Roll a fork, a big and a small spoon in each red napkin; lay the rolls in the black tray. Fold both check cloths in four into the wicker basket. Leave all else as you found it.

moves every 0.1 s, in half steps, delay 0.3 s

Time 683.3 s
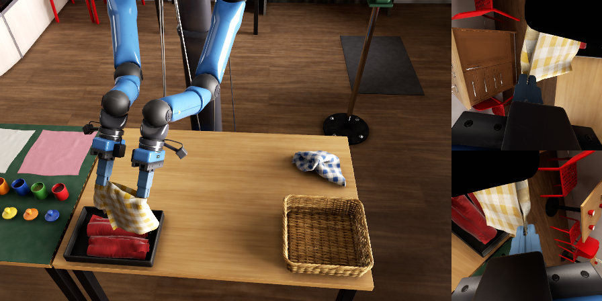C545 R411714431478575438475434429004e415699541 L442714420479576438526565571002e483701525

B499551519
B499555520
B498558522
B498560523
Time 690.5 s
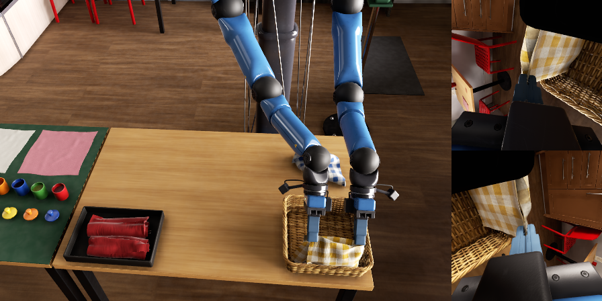C545 R559746403494575434493433426004e532699516 L591746400494575434507566574002e602709518

R503508530508500500500 L501508531508500500500
R501508531510500500500 L501508529510500500500
R503510528510500500500 L502510526510500500500
R502512524510500500500 L502512526510500500500
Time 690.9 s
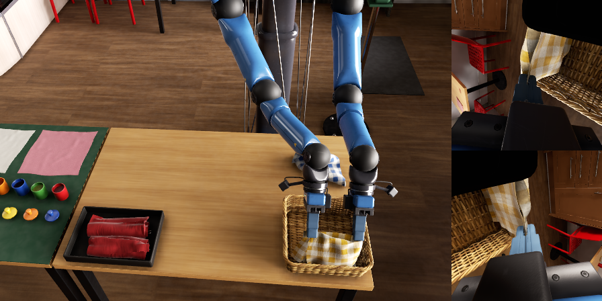C545 R559748409494579438493438422004e532706519 L592748406494579439508562578002e602714521

R502512524510500500500 L502512524510500500500
R501512522510500500500 L501514522510500500500
R501516522510500500500 L501516522510500500500
R501518522512500499500 L501516522512500499500
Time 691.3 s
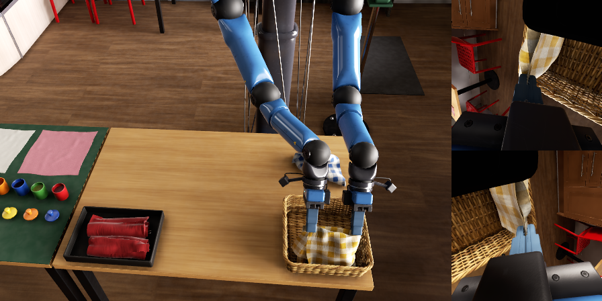C545 R560751414494583444492444418004e532708521 L592750411494583444508556582002e602716523

R501518522512500499500 L501518522512500499500
R501518522510500500500 L501518522510500500500
R501520522510500498500 L501520522510500500500
R501520522512500497500 L503520520510500498500
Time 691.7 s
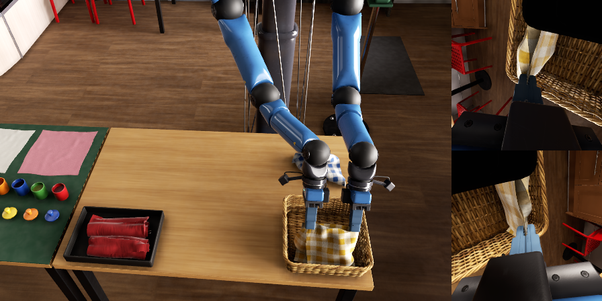C545 R560754419495587451492451413004e532709521 L593754416495587451508549587002e602717523

R501520522512500499500 L501520522512500497500
R501520520510500500500 L501520522512500499500
R503520520510500500500 L501520520510500500500
R503520522510500500500 L501520520510500500500
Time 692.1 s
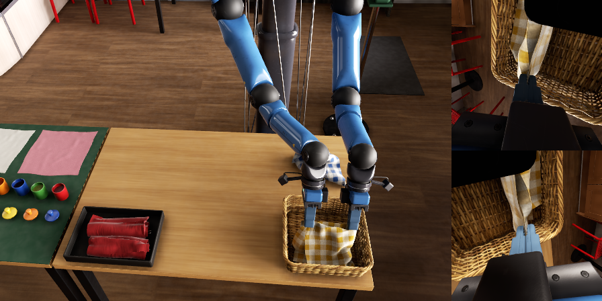C545 R561759424496591458491458410004e531711522 L593759421496591458509542590002e602718524

R501518522510500500500 L501520522510500500500
R501520520510500500500 L501520522510500500500
R501520520508500500500 L501520520508500500500
R501518520508500500500 L501520520508500500500
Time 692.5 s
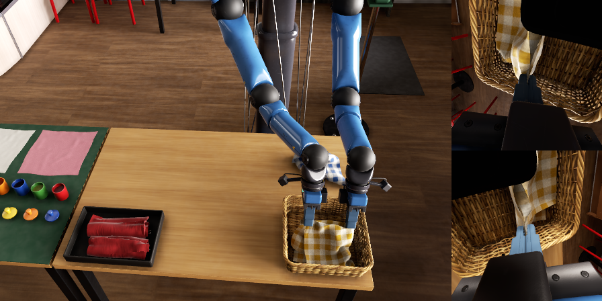C545 R561763429497594466491466407004e532711522 L593763425497594466509534593002e602718525

R501520520510500498500 L503520520508500500500
R501520520510500498500 L503518520508500498500
R501520520508500500500 L501518520510500498500
R501520520508500500500 L500520518510500500500
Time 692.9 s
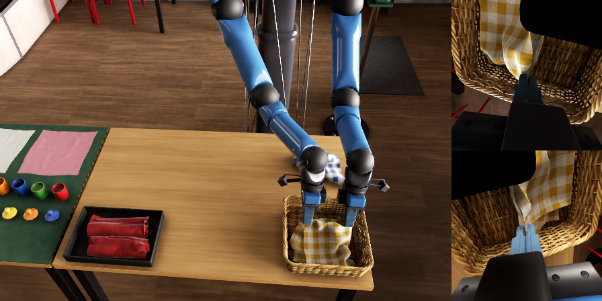C545 R562768433497596472491472404004e532712523 L594768430497596472509528596002e602720526

R501520520508500500500 L502520518508500500500
R502518518508500500500 L503520520508500500500
R503518520508500498500 L501518520508500500500
R501518520508500498500 L501520520508500498500
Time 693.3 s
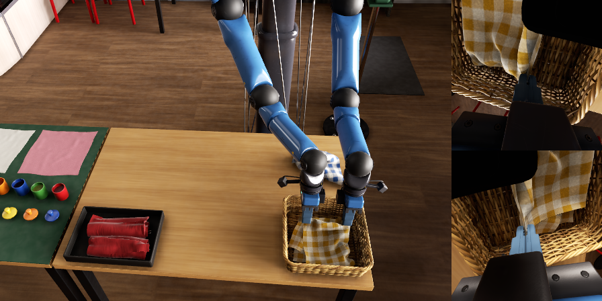C545 R562773437498598479491479403004e531713523 L594772434498598479509521597002e602720526

R500520518508500500500 L500520518508500498500
R500520518508500500500 L500520518508500500500
R502518516508500500500 L502516516506500501500
R501516514506500499500 L501514514506500499500
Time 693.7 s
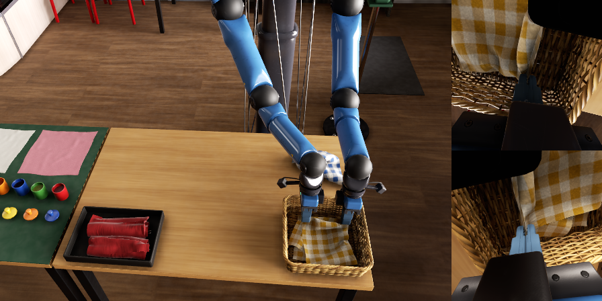C545 R562778442499599486491486401004e531713524 L595778439499599486510514599002e603722527

R500510510504500499500 L500510510506500499500
R500508508504500499500 L500508508
hold
hold
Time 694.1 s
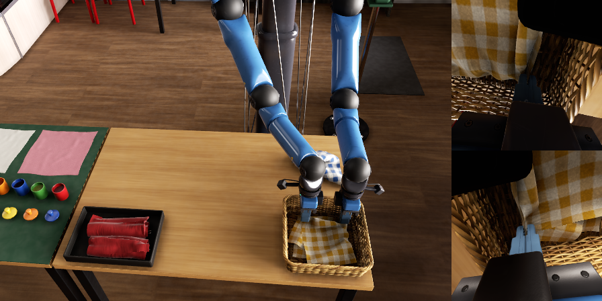C545 R563781445499600490491490401004e532713524 L595781442499600490510510599003e603722527

hold
hold
hold
R499494496496500501500 L499492494496500501500
R498484490492500502500 L499482488492500502500
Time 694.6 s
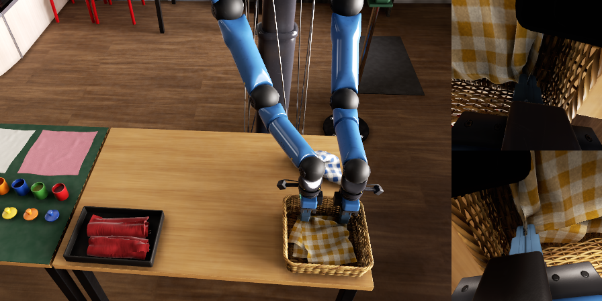C545 R563782446500600492491492401004e532713524 L595782443499600492510508599003e603722528

R498472484488500501500 L500472484488500501500
R499464478486500501500 L499464480486500501500
R498460476484500502500 L498460476484500502500
R498460476484500502500 L498460476484500500500
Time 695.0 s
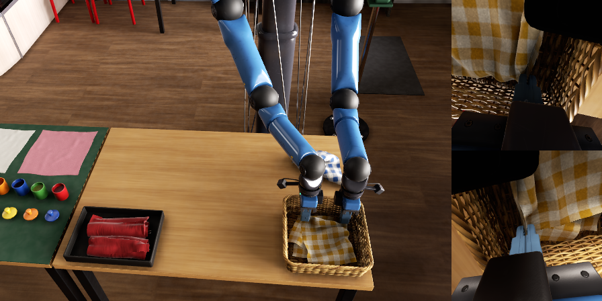C545 R563780444499599488491487401004e531714525 L595780441499599488510512599002e603723528

R498462476484500502500 L498460476484500500500
R498460474482500500500 L498460474482500502500
R500458475482500500500 L498458474482500502500
R500456475484500502500 L498458476484500500500
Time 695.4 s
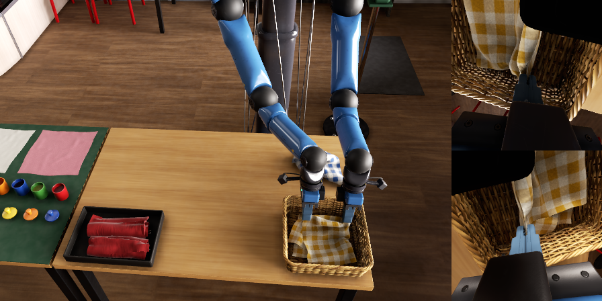C545 R562770438497597474491474404004e531717526 L595770435498597474509526596002e603724529

R500456473484500502500 L498456476484500500500
R498454474482500500500 L500454473482500502500
R498452474482500500500 L500452473482500502500
R498452474482500502500 L498452474482500502500
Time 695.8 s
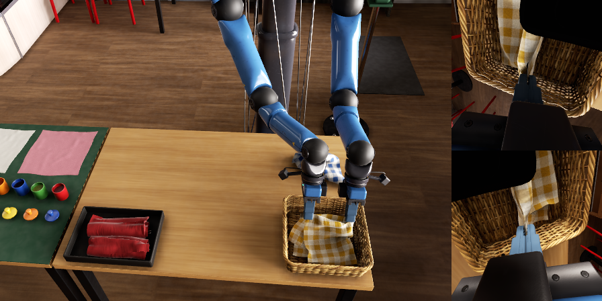C545 R562762433496593463491463407004e531718527 L594762430497593463509537592002e603725530

R500450473482500502500 L498450474482500500500
R498450474482500502500 L498448474482500500500
R498448474482500500500 L498450474482500502500
R498452474482500500500 L497452472482500502500
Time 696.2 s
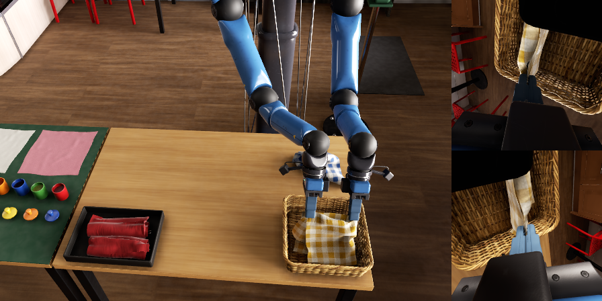C545 R561751427495587451492451413004e531718527 L594751424495587451508549587002e603724529

R499454471480500501500 L499454471480500501500
R499456471480500503500 L499456471480500501500
R499458471480500503500 L499458471480500501500
R499462469480500501500 L499460469480500501500
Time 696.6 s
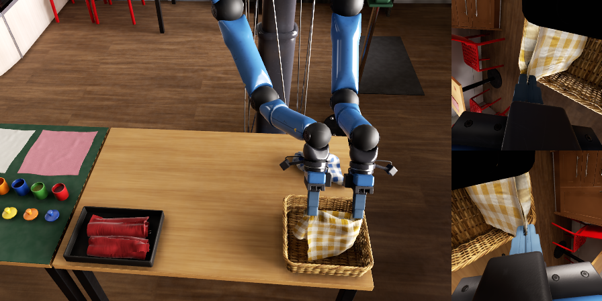C545 R561740421494579439493439421004e532717526 L593740418494579439508561579002e603723528

R498462467480500501500 L498462467480500503500
R498462466480500501500 L498464466480500503500
R497464464478500501500 L498464466480500501500
R497468464480500501500 L498466466480500501500
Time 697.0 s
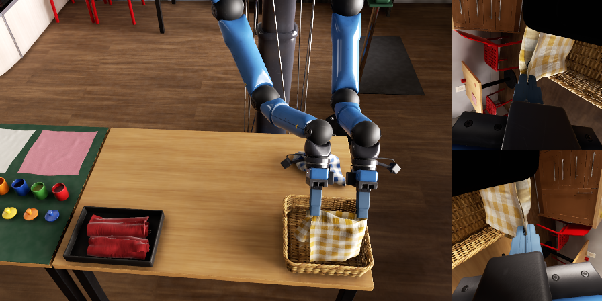C545 R560731414493569428494428431004e532715526 L593731411493569428507573568002e603722527

R500472465482500500500 L499474463480500501500
R500478465482500502500 L499478463482500502500
R498488466484500502500 L498486466484500502500
R496496466486500501500 L498494467486500501500
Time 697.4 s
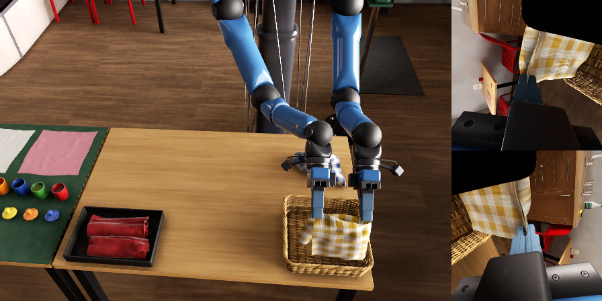C545 R560723405492556417495417445004e533712524 L592723402492555417506583555002e603719525

R496498468486500501500 L498500467488500501500
R499498469488500501500 L499500469488500501500
R499500469490500500500 L497500470490500500500
R497500470490500500500 L497500470490500500500
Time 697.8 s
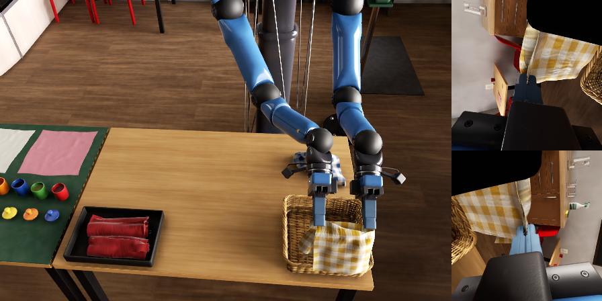C545 R559722398492547412496412453004e533710522 L592721395491547412504588547003e603717523

R498502474492500500500 L498502474492500500500
R499502478492500500500 L499502478492500500500
R498502484 L498500484
R498502490496500501500 L498502492496500501500
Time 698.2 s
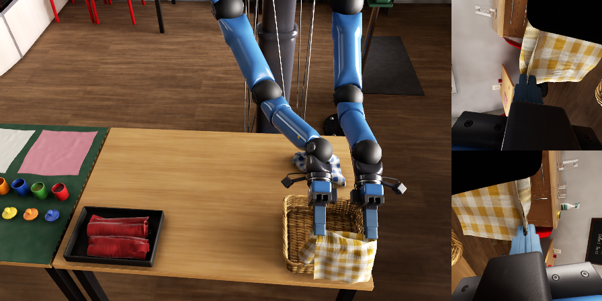C545 R559722391491540409497408460004e533704519 L591722388491540409504592540003e603713520

L499500496
R500500500 L500500500
hold
hold
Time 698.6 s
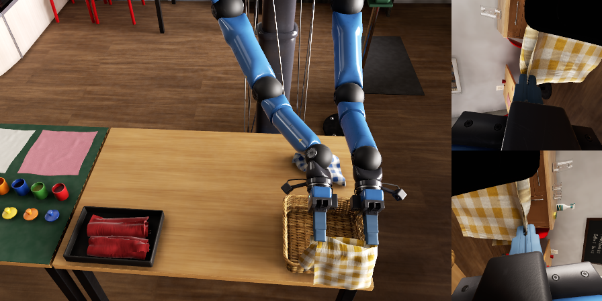C545 R558723388491536407497407464004e533699516 L591723384491536407504593536003e602709518

hold
hold
hold
hold
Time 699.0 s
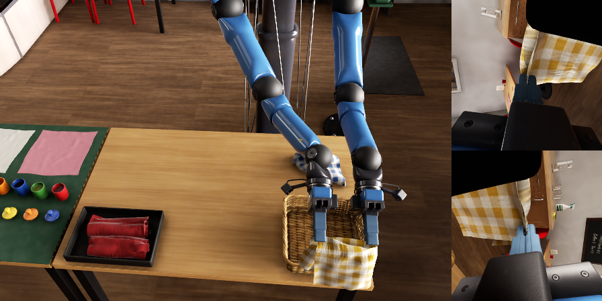C545 R558723388491536407497407464004e533699516 L591723385491536407504593536003e602709518

hold
hold
hold
hold
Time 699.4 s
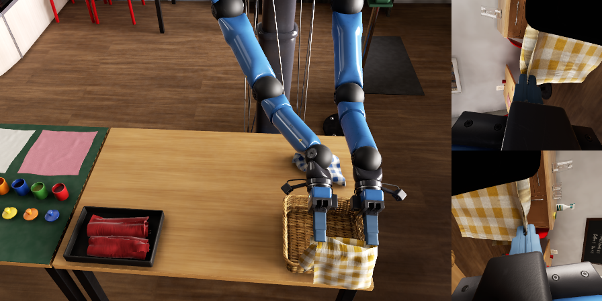C545 R558723388491536407497407464004e533699516 L591723385491536407504593536003e602709518

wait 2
R500506502e500508500 L500506500e500506500
R500522502e500524500 L500522500e500522500
R500538500e500536500 L500538500e500538500
R500548498e500542500 L500548500e500544500
R500552498e500542500 L500552500e500544502
R500546500e500542500 L500546500e500542500
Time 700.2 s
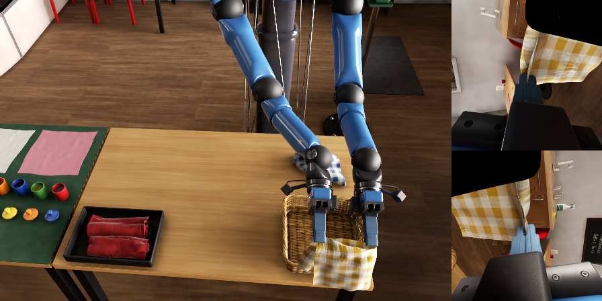C545 R558726388491536407497407464004e533703516 L591726385491536407504593536003e602714518

R500540502e500542500 L500540502e500542500
R500536502e500542500 L500534502e500540500
R500528502e500542500 L500528502e500540500
R500514500e500530500 L500512500e500526498
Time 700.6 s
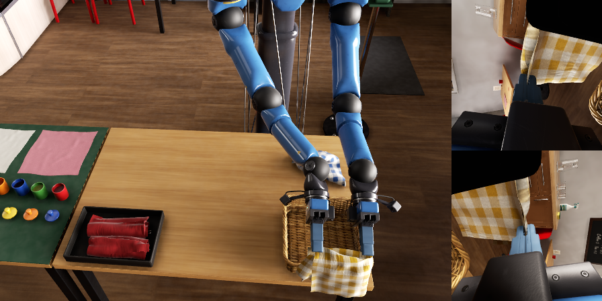C545 R558737387491536407497407464004e533710516 L591737384491536407504593536003e602721518

Re500510500
hold
hold
hold
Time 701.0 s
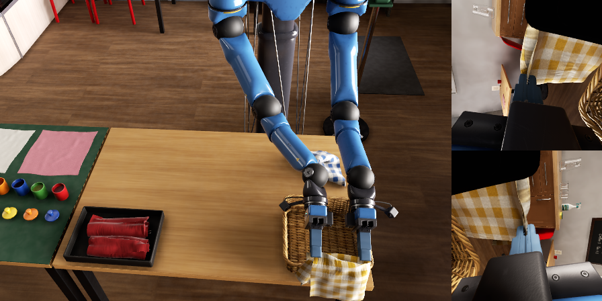C545 R558743388491536407497407464004e533719516 L591743384491536407504593536003e602729518

hold
hold
hold
hold
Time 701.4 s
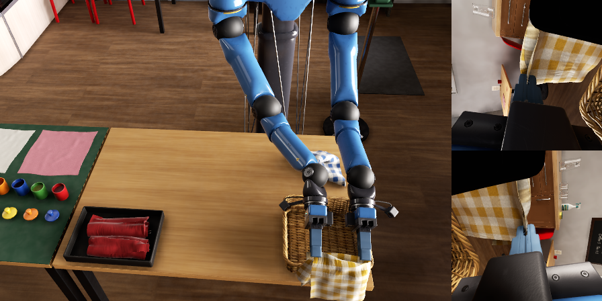C545 R558743388491536407497407464004e533719516 L591742385491536407504593536003e602729518

R499504506502500500500 L499504506502500500500
R501510512506500499500 L500512510506500499500
R502516516508500498500 L500516516508500500500
R502518518510500500500 L501518520510500500500
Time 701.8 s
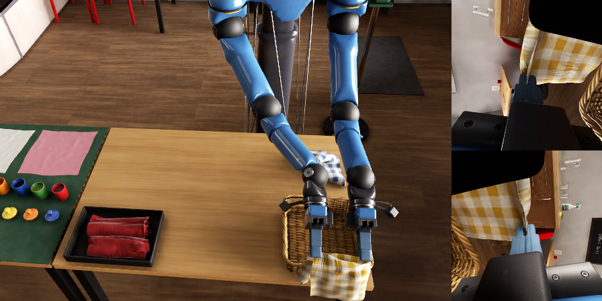C545 R558743388491536407497407464004e533719516 L591742384491536407504593536003e602729518

R501520520510500500500 L501520520510500500500
R501520522510500500500 L501520520510500500500
R501520522510500500500 L501522522510500500500
R501520522512500499500 L501522522512498499500
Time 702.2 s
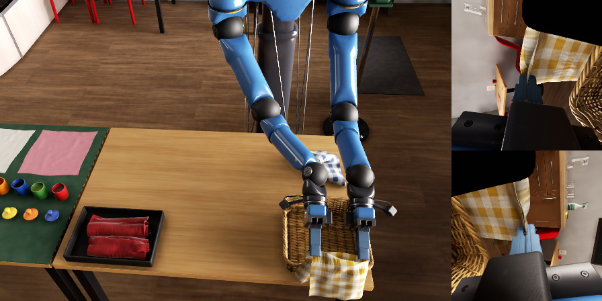C545 R559747391491543410496410458004e533723518 L591747388491543410504590543003e603733520

R501520522512500497500 L501520522512498499500
R503520522512500497500 L501518522512500499500
R502522524512500499500 L501520522512500499500
R502518524512500499500 L501520522512500499500
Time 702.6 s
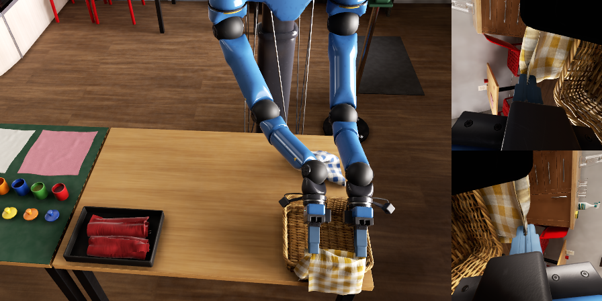C545 R559751396492549413495413451004e532727520 L591751392492549413504587549002e602735522

R502520524514500499500 L502522524514500499500
R502520524515500501500 L502520524514500499500
R502518526515500501500 L502518526514500499500
R502520526516500498500 L502520526516500498500
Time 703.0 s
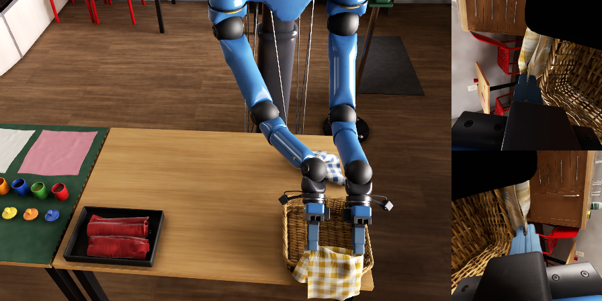C545 R560755401493557418494418443004e532730522 L592756397493557418505582557002e603737524

R502520526516500498500 L501520529516500500500
R500520527516500498500 L501520529516500500500
R501520529518500498500 L503520528518500498500
R501518529518500500500 L502518526518500498500
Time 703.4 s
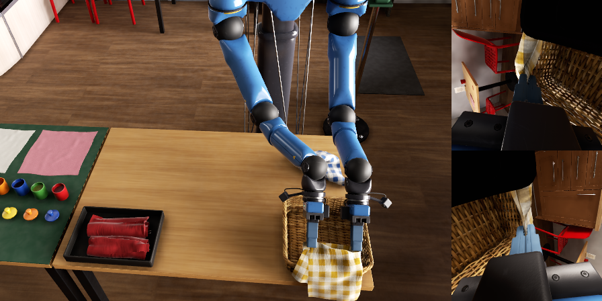C545 R560760406493566425493425434004e532731523 L592760403494566425506575566002e603739525

R503518528518500500500 L500518527518500500500
R503518528518500498500 L501518529518500500500
R503516528518500498500 L503516528518500498500
R500516527518500500500 L502516526518500498500
